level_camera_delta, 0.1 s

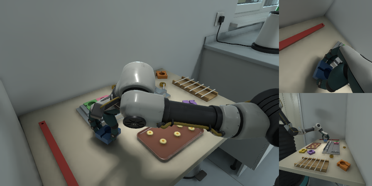R -93 381 389, 0 100 0, -81 0 59, 45, tips 15 16 124, 23 75 125, 6 76 125, -9 40 60, -21 40 54. Base. Camera 425, 1 53 85, 100 -2 0

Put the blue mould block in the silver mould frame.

R504499500500452501486t501517497i500491499m500491497r500501497l500501498 B500500500
